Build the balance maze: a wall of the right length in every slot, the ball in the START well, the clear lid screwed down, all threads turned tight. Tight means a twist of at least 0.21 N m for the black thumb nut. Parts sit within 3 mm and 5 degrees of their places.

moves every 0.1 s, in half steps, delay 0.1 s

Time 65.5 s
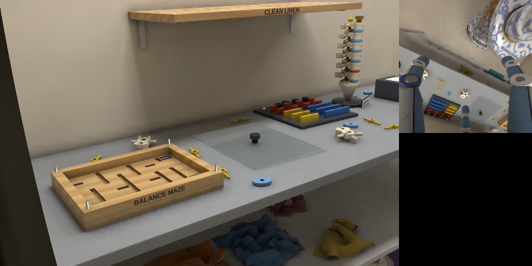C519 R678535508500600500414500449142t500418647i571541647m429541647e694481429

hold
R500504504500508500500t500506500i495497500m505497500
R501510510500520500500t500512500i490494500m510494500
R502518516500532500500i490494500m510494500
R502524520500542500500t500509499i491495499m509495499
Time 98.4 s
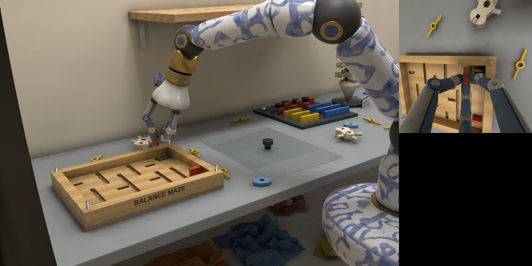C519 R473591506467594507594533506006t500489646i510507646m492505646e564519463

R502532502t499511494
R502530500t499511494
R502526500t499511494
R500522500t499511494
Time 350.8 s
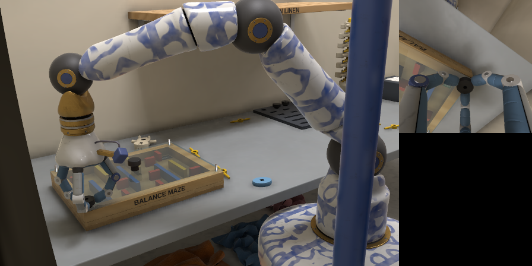C519 R444599433499600500403499475025t500479632i518510632m483509632e524518435

R500498500500618498500
R500498500500618500500i494499497e503504473
R500498500500616500500i494498497m505498497
R500498500500616500500t500503498i494498496
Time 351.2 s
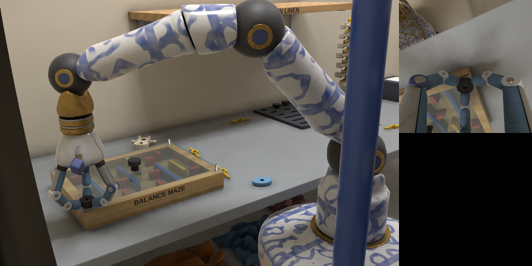C519 R444599433500600500420500560025t500479632i517510632m482510632e523520430

R500498502500618500500m506497496
R500498500500618500500e503508473
R500498500500618500500
R502498500500618500500i494498496
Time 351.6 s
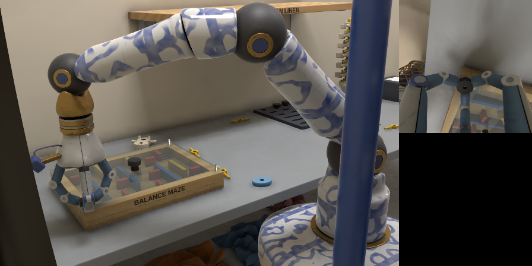C519 R444599433500600500486500599024t500479631i517510632m482510632e523521425

R502498500500616500500i493498496m507496496
R500498500500616500500t500503498e501514472
R500498500500618500500
R500498498500618500500
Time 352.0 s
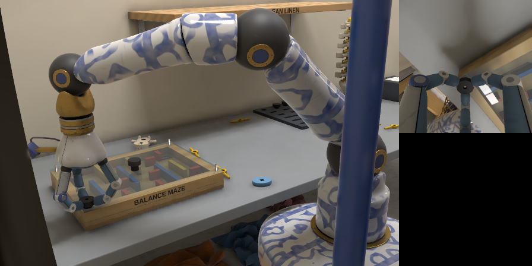C519 R444599433500600500569500573024t500480631i517510632m482510632e523524420

Rt500501499i496499498m503498498
R500498500500474500500t500499500i500499500m500499500
R500498500502410500500i501500500m499500500
R500498500502390500500t500498500i502500500m499501500
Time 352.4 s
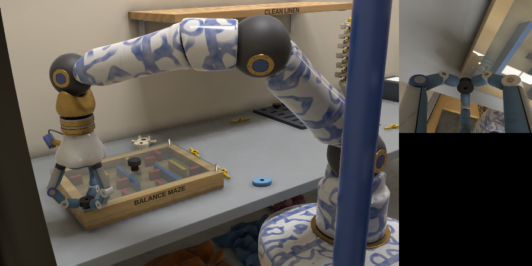C519 R444599433500600500581500558026t500479631i517511632m481510632e523524420

R500500500500390500500t500498500i502501500m499502500e502490520
R500500502500390500500t500498500m499502499
R500500500500390500500m499502499
R500498500500392500500t500499500i502501500m499501500
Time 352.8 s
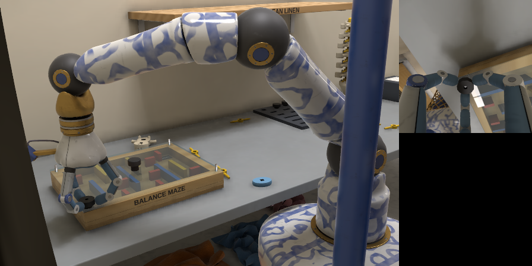C519 R444599433500600500510500599030t500477631i519511632m480511632e523521425

R500498500500392500500t500499501
R500498500500390500500t500499501
R500500500500390500500t500499501m499501501e500494518
R500500500500392500500
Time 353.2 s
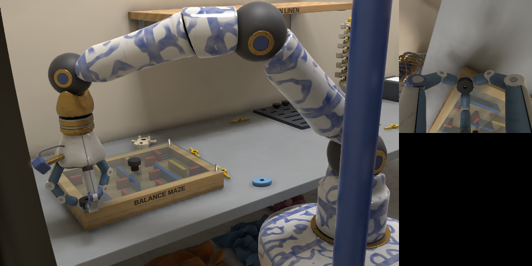C519 R444599433500600501433499574033t500475632i521512632m479512632e523520430

R502500500500392500500
R502498502500392500500
R500498500500390500500
R500500500500390500500e498498516
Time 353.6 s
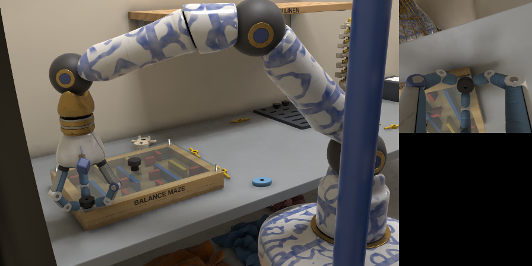C519 R444599433500600500401500490034t500475632i521512632m478513632e523518435

R500500502500392500500
R500498500500392500500
R500498500500390500500
R500500500500390500500
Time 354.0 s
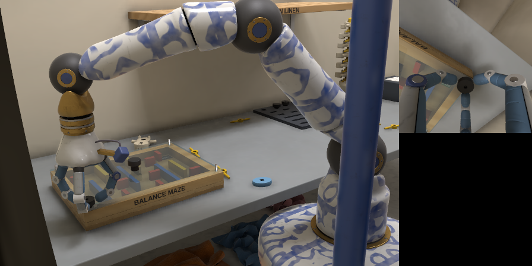C519 R444599433500600500433500426034t500475632i521512632m478513632e523518439

R500500500500392500500
R500500500500392500500e500500514
R500500500500390502500
R500500500500390502500
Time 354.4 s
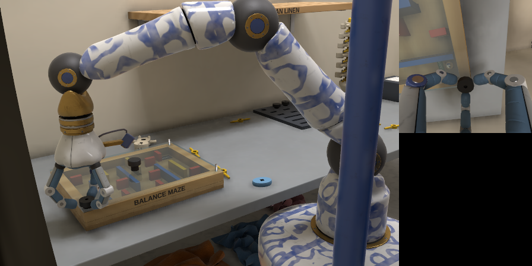C519 R444599433500600500510500401034t500475632i521512632m478513632e523518443

R502498502502392500500t500505500i496498500m504497500
R502500500502392500500
R500500500500416500500t500505500m504497500
R500500500498460500500t500499500i496498500m504498500
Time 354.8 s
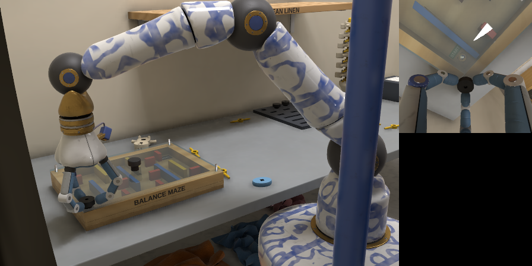C519 R444599433500600500582500443026t500479633i518511632m481510633e522518448

Rt500501499i497498498m504498498
Rt500507495i489493492m512494492
Rt500513492i483490486m518491486
R500498500500526500500t500509495i486492491m515493490
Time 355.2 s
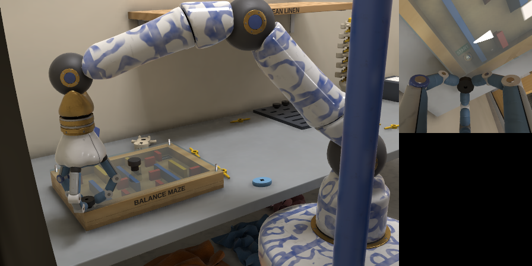C519 R444599433500600500585500447023t500481631i517510631m483508632e522518448

R500498502500574500500e504498479
R500498502500608500500t500509495i486492491
R500498502500618500500t500510494i484491489m516492489
R500498502500618500500t500512493i482490487m518491487
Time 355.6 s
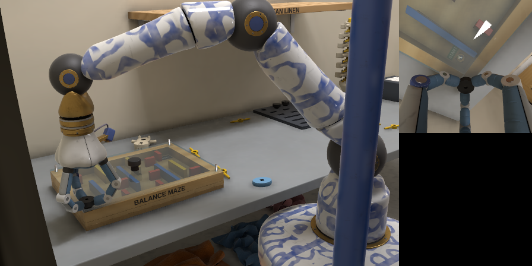C519 R444599433500600500540500408022t500481631i517510631m483508631e523518444

R500498500500618500500t500512492i481489485m519490486
R502498500500616500500m518491486
R502498500500616498500
R502498500498618498500e501502474
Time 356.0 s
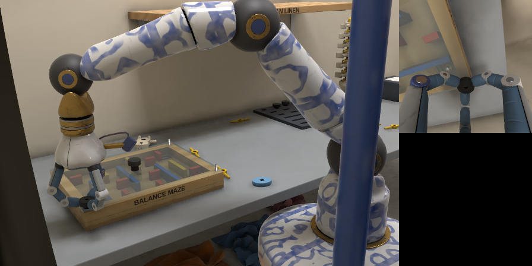C519 R444599433499600501453500411022t500481631i517509631m484508631e523518440

R500498500498618500500
R500498498500618500500
R500498498500618500500i479492485m516490487
R500498498500618500500t500511493i480494487m514490489
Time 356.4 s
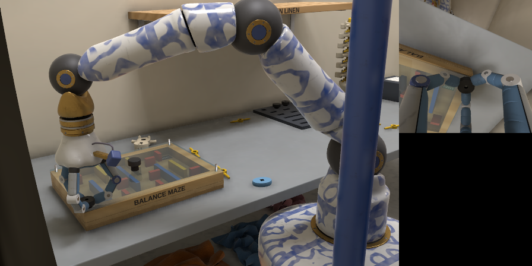C519 R444599434500600500402500481022t500481631i519507631m486510631e523519435

R500498498500618500500t500513492i478494486m514488488
R500500500500484500500i477496486
Ri478500487m513483487
Rt500512493m514483487
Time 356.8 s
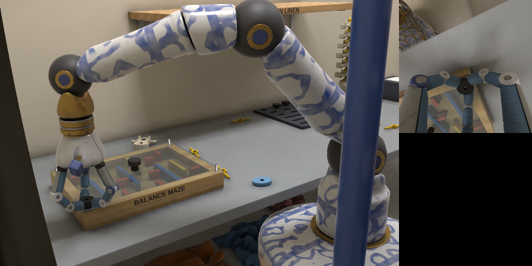C519 R444599433500600500400500508021t500481631i516506631m483511631e523519434

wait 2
R501498506t500510494i485496490m515488489
Rt500504498i493499497m506495497
Rt500499500i499500500m501500500
R501498506t500499500i501501500m499500500
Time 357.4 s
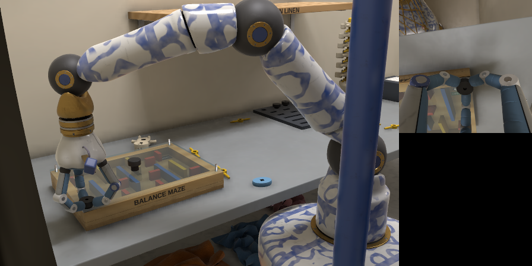C519 R444599433500600500400500508024t500480631i517507632m482512632e523519434

R501496506t500498499i501501499
R501492506t500498499i501501499m498500500
R501476506500502500500t500495500i503504499m495502500
R506460513t500492501i506507499m494503500
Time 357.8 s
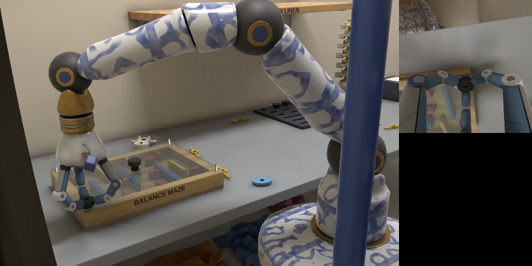C519 R444597434500600500400500508029t500477631i520508632m480512632e524518435

R518454538500510502500t500494501i506507500
R534460567502518502500i504504501
R547470591502524502500t500499501m498500501
R554482607504528502500i500500501e549466525
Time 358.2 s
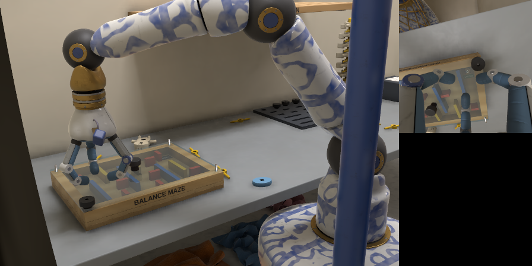C519 R451588447498600501402498520041t500471632i525514632m476514632e532512440

R557492614504532504500e549470525
R559496612504532504500e545474527
R559500614504530504500e541480528
R557502614507530505500e537484526
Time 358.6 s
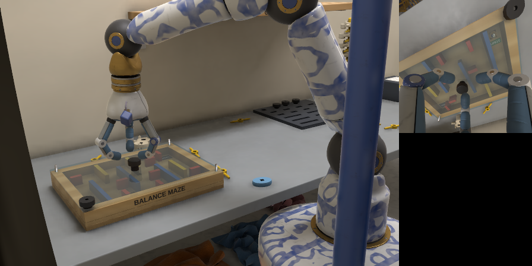C519 R463587472495600504410494543042t500471633i525514632m475514633e542506446

R557504614509530507500e533486522
R557506614509530507500
R557508614509530507500
R557508614511528509500
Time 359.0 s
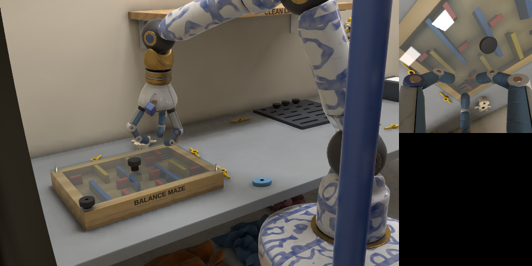C519 R478589501491599512424485563042t500471633i525514632m475514633e548503451

R557508612512528513500
R557510612514528515500
R557510614516528514500
R557510612516526516500
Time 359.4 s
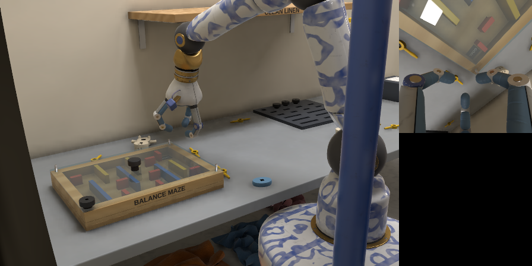C519 R489591523485596522439473575042t500471633i525514632m475514633e553502455

R555510613514526519500
R553508611514526519500
R546508602512522517500
R538506590510518515500
